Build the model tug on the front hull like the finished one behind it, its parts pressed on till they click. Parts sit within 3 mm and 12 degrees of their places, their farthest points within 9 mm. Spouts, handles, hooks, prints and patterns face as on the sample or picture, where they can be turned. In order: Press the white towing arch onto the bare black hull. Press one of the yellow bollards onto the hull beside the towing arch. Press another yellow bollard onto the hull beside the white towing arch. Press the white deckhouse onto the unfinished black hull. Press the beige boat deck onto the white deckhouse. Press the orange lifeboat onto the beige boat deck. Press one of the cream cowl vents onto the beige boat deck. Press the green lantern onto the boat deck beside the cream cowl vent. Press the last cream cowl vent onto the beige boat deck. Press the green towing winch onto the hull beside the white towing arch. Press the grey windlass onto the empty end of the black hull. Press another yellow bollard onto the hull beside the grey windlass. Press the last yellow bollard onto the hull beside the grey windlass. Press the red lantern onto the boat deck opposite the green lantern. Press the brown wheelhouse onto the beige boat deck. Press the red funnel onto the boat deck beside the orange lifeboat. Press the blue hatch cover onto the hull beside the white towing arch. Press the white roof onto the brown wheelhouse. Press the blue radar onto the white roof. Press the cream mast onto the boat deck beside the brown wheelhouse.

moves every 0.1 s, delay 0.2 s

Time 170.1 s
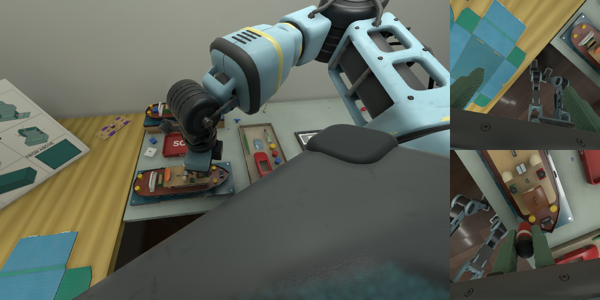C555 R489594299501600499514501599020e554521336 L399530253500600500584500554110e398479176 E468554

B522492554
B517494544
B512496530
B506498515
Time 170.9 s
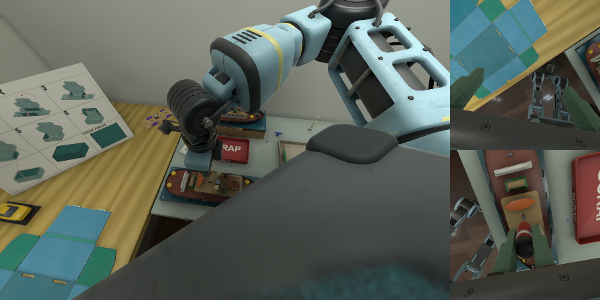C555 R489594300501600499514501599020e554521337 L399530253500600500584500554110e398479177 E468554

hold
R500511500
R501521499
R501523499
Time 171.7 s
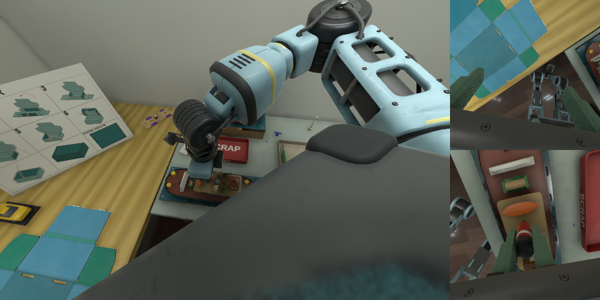C555 R490604299501600499514501599020e553527337 L399530253500600500584500554110e398479176 E468554

hold
R500505499500503500500
R499511499499506499500
R499511500499505499500
R500508500500502500500
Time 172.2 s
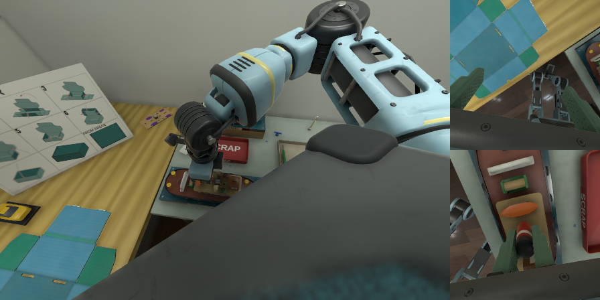C555 R490607299501600499518501598020e552528338 L399530253500600500584500554110e398479176 E468554

R500507500
R500507499
R500509500
R500512500
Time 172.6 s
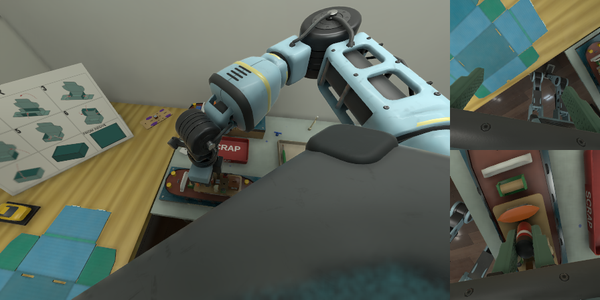C555 R489609299501600499520501598020e551530338 L399530253500600500584500554110e398479177 E468554

Re497504500
hold
hold
hold
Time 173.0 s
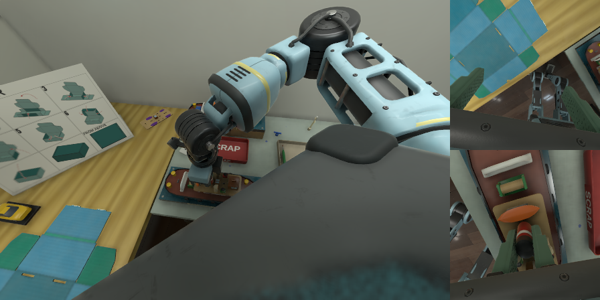C555 R489608299502600499520500598020e551529338 L399530253500600500584500554110e398479177 E468554

R500506500
R500499500
R500494500
R500489499
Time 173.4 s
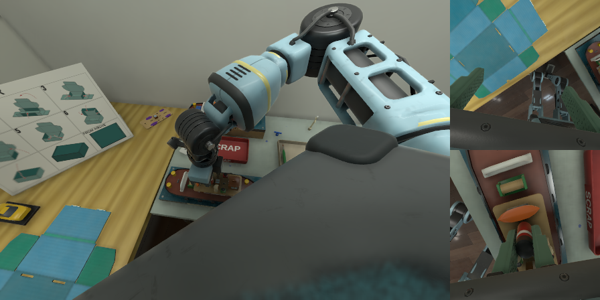C555 R490608299502600499520501598020e552528337 L399530253500600500584500554110e398479176 E468554

R500492499
R500497500
hold
hold
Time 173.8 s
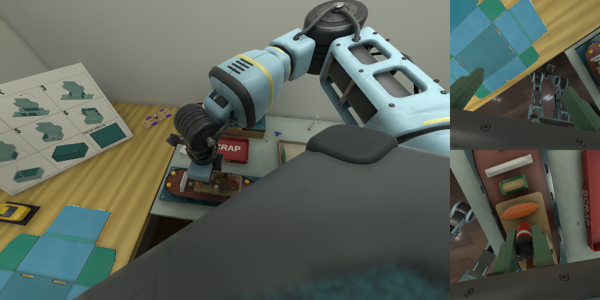C555 R490605299501600499520501598020e552527337 L399529253500600500584500554110e398479176 E468554

R500504500500496500500
R501508501500493500500
R501509501500495500500
R500507500
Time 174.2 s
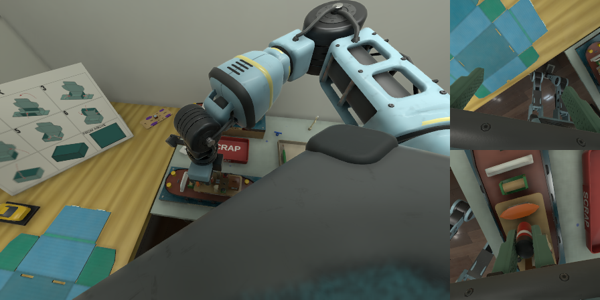C555 R490607299501600499514501599020e552528337 L399529253500600500584500554110e398479176 E468554

R500506499
R500507500
R500508500
R500510500
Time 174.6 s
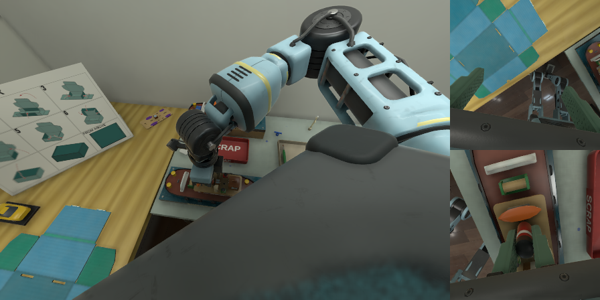C555 R490609299501600499514501599020e552529338 L399529253500600500584500554110e398479177 E468554

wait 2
R500505500
R500500500
R500499500
R500499500499499500510
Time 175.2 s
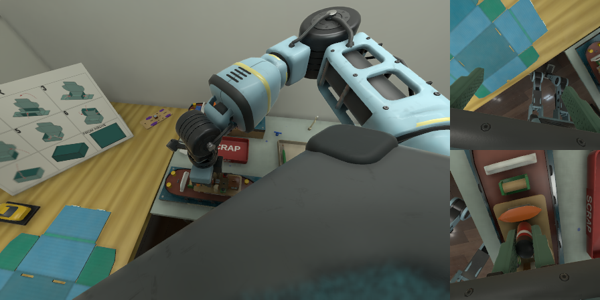C555 R490609299501600499514501599020e552530338 L399530253500600500584500554110e398479176 E468554

R500499500500499500509
hold
hold
R500498500
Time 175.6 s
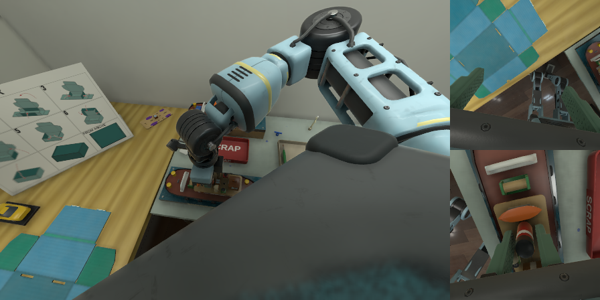C555 R490609299501600499513500599029e552529338 L399529253500600500584500554110e398479176 E468554

R500491500e501492499
R500480501e503486498
R498465504e506480497
R496458510499497500511e509477497
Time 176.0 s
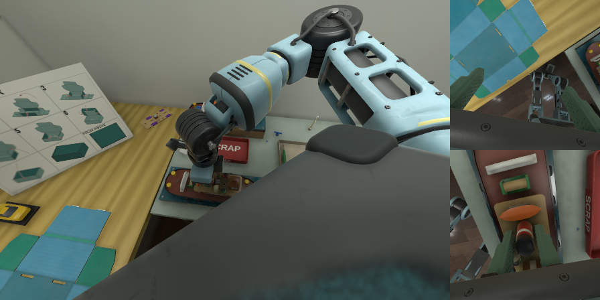C555 R490604299501600499513501599029e552526337 L399530253500600500584500554110e398479176 E468554

R488470528500490500500
R480493544500484500500
R476512552500480500500
R475520554500479500500
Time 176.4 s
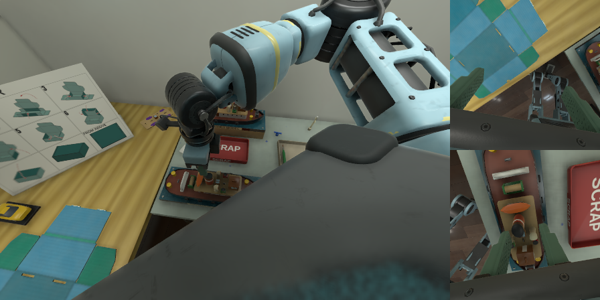C555 R484593311501600499499501600040e555522337 L399530253500600500584500554110e398479177 E468554

R475524553500479500500e483518501
R475524553501478500500e481518500
R475524553501478501500e477518498
R476526552501479501500
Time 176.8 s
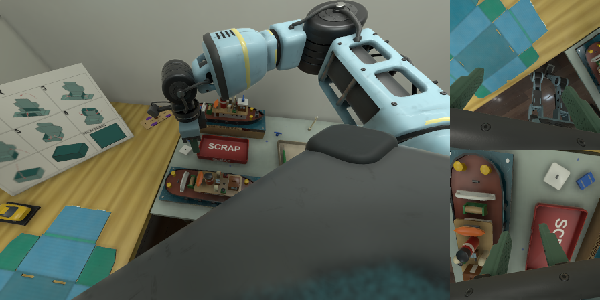C555 R475601331501600498472502596040e548530337 L399530253500600500584500554110e398479176 E468554

R478529548501482501500
R482535539501486500500
R488530523501492500500
R495526509
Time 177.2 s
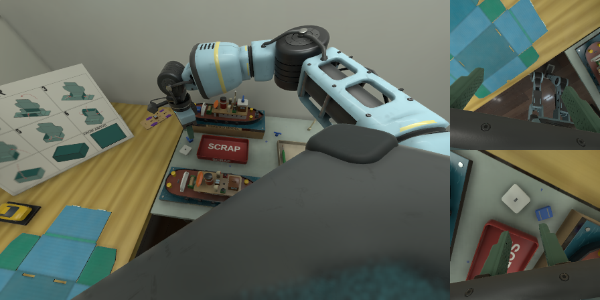C555 R465615354501600498444502583040e537540335 L399530253500600500584500554110e398479176 E468554

R499515501
R500506500
R500501500
hold
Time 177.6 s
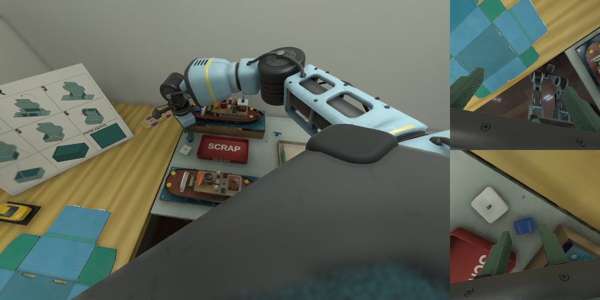C555 R464622356501600499442502581040e534545334 L399530253500600500584500554110e398479177 E468554

R500501500
R500507500
R500514499
R500516499
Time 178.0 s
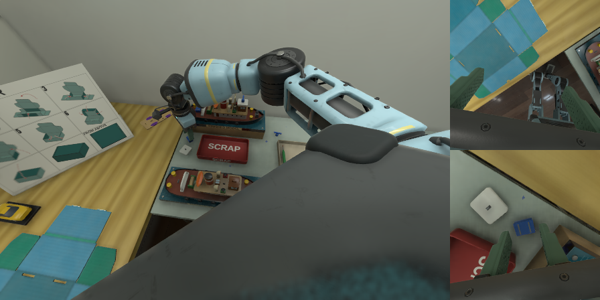C555 R464623356501600499442501582040e534545334 L399530253500600500584500554110e398479177 E468554

R499512499
R500506499
R500502500
hold
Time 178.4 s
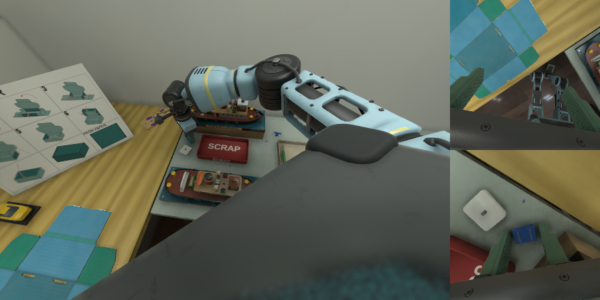C555 R464628355501600499442501581040e533548333 L399530253500600500584500554110e398479177 E468554

R500500500500500500495
hold
R500500500500500500495
hold
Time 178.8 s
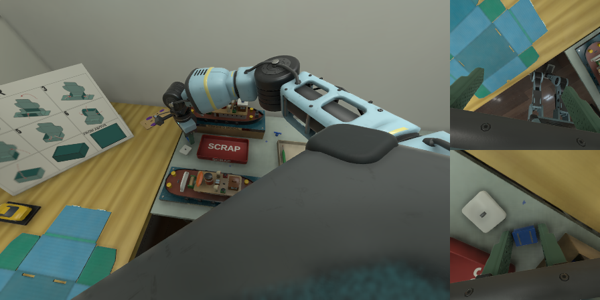C555 R464628355501600499442501581035e533548333 L399530253500600500584500554110e398479177 E468554

R500500500500500500495
hold
hold
hold
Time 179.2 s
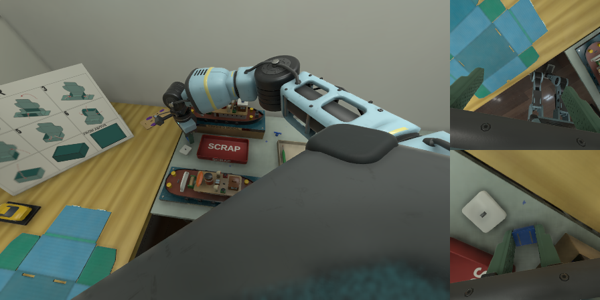C555 R464628355501600499442501581028e533548333 L399530253500600500584500554110e398479177 E468554

R500492500500500500495
R500483498
R500473489500504500500
R500469477500509500500
R499474462500516500500
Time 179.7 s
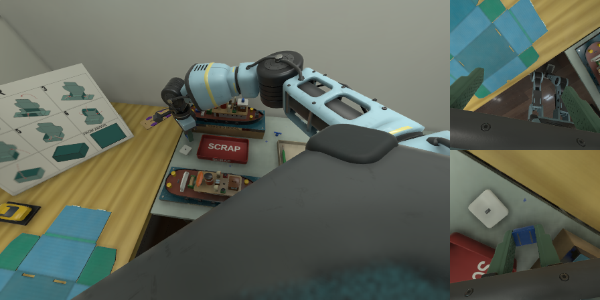C555 R464622353501600499444501583028e535544334 L399530253500600500584500554110e398479176 E468554

R498483449499522500500e505482502
R499488443499525500500
R499488442499526500500
R499487443500525500500
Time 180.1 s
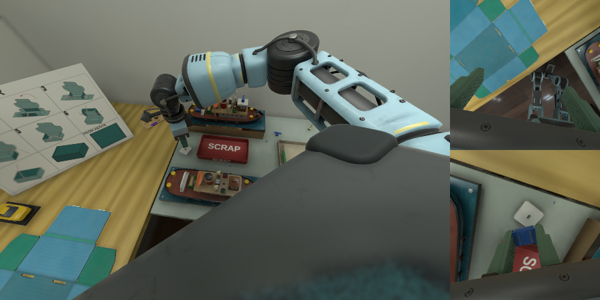C555 R463612333501600499471501596028e537536335 L399530253500600500584500554110e398479176 E468554

R499490443500525499500
R498497449499521499500
R498505457499516500500
R499514474499509500500e489503496
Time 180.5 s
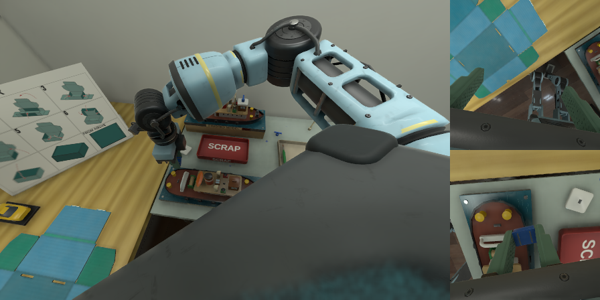C555 R463608309501600500506500600028e532532333 L399530253500600500584500554110e398479176 E468554

R500518491
R500513500500501500500
hold
hold
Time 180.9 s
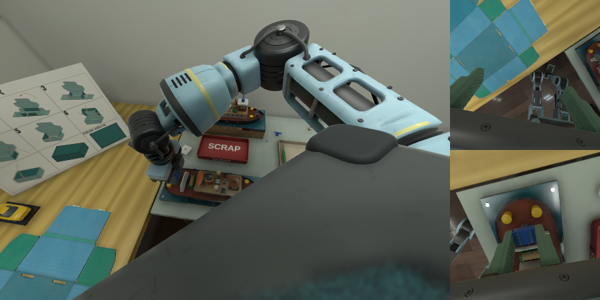C555 R462614303501600499514501599028e529534332 L399530253500600500584500554110e398479176 E468554

hold
R500506499500500501500
R500512499499501502500
R500512500499501502500
R499508501
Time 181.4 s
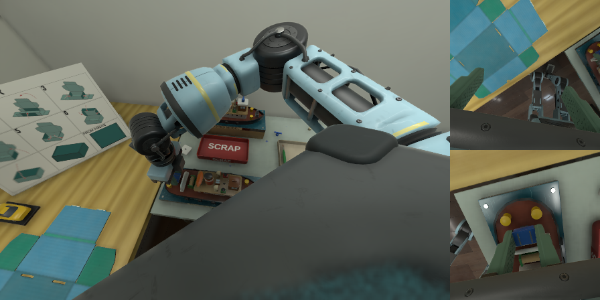C555 R462616303500600499514501599028e529536332 L399530253500600500584500554110e398479176 E468554

R500507500
R500507500
R500509500
R500511500
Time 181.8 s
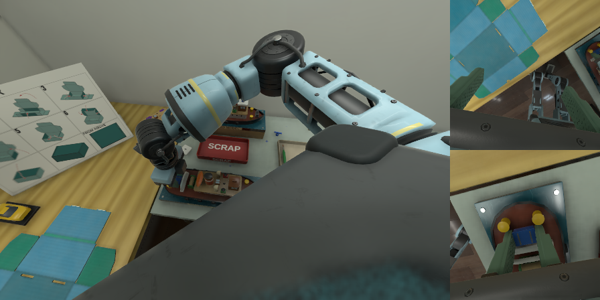C555 R462619303499600499515502599028e529537333 L399530253500600500584500554110e398479177 E468554

R500511500
hold
hold
R500505500
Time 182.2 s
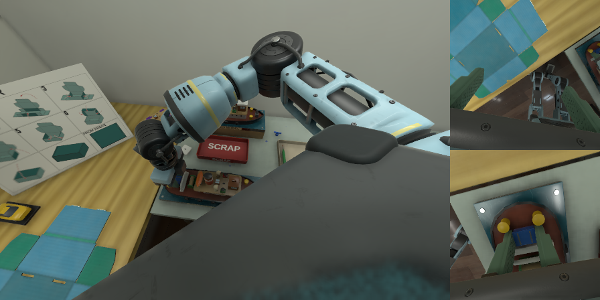C555 R462619303499600499515501599028e529537332 L399530253500600500584500554110e398479177 E468554

R500500500
R500499500
R500499500500500501510
R500499500500500501507
hold
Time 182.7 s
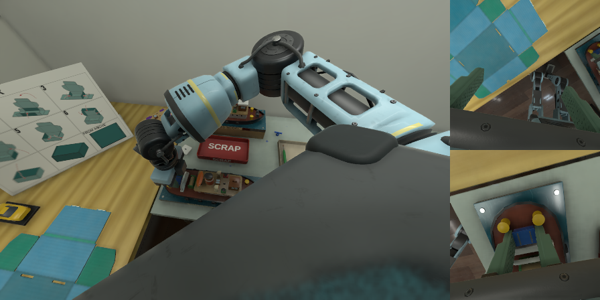C555 R462619303499600499515501599038e529537332 L399530253500600500584500554110e398479176 E468554

hold
R500498500
R500489500
R500480503500501500517
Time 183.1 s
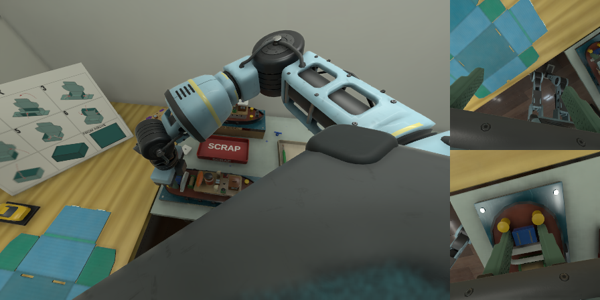C555 R462618303499600499515501599035e529537332 L399530253500600500584500554110e398479176 E468554

R500479521500505500500
R499484541500510499500
R498495556500515499500
R498505562500517499500e508504503
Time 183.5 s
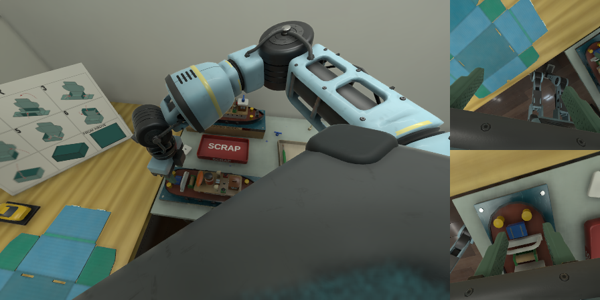C555 R462611312499600499523501597052e533533334 L399530253500600500584500554110e398479177 E468554

R499512562500516499500e502507501
R499515555500514499500e498513500
R499520535500509500500e496515499
R499524514501504500500
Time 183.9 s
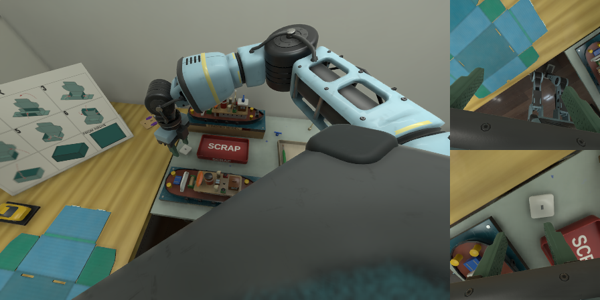C555 R462616340501600498547501588052e535537334 L399530253500600500584500554110e398479176 E468554

R499515503
hold
R500500499
hold
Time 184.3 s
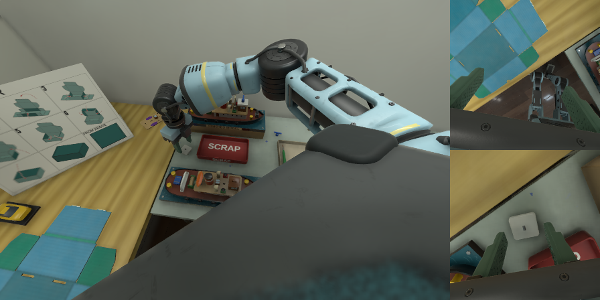C555 R461621341501600499548500588052e534541334 L399530253500600500584500554110e398479177 E468554

hold
hold
R499508500
R499516500
R500517499
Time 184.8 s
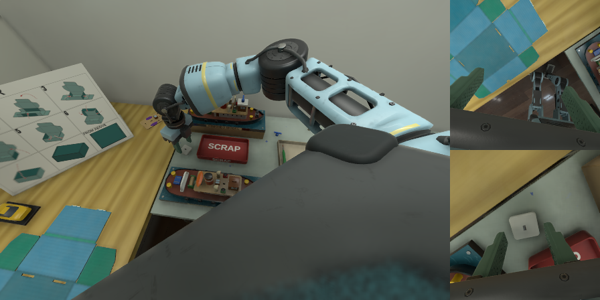C555 R461622341501600500548500588052e533542334 L399530253500600500584500554110e398479176 E468554

R500512499500501500500
R500507500
hold
hold
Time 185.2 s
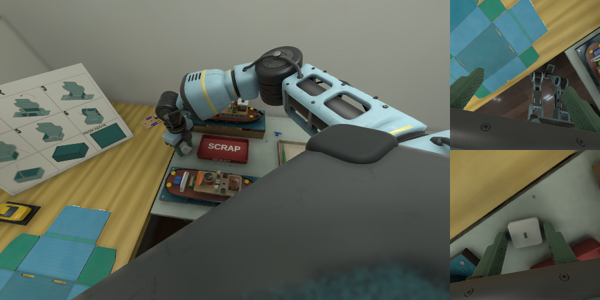C555 R461628341501600499549500587052e532545333 L399530253500600500584500554110e398479176 E468554

R500499500500500500495
hold
R500500500500500500495
R500500500500500500495
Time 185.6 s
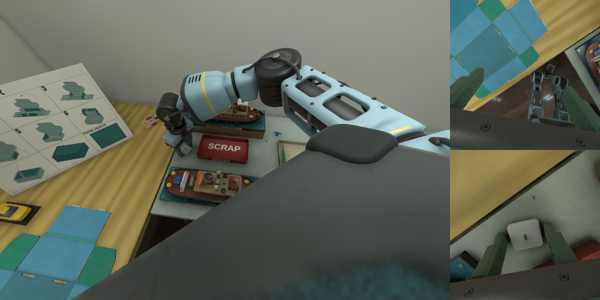C555 R461628341501600499549500587047e532545333 L399530253500600500584500554110e398479176 E468554

R500500500500500500495
R500500500500500500495
hold
hold
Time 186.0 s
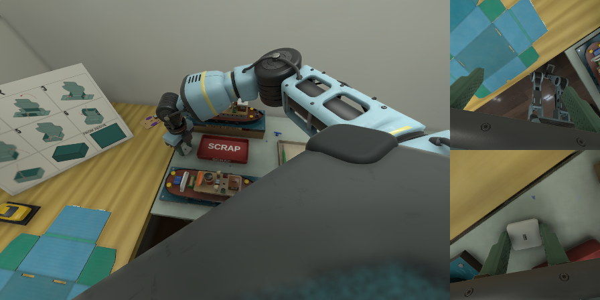C555 R461628341501600499549500587040e532545333 L399530253500600500584500554110e398479176 E468554

R500500500500500500495
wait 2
R500492500
R500481500
R501466498500501500500
R502455493500504500500
R504452480499513500500
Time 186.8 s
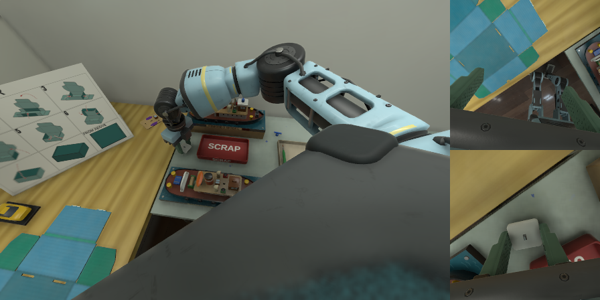C555 R461620341501600499549500587040e534541334 L399530253500600500584500554110e398479176 E468554

R508458465499523499500
R511470453500529499500e509474500
R512480445500531500500e505475498
R513485442499531500500
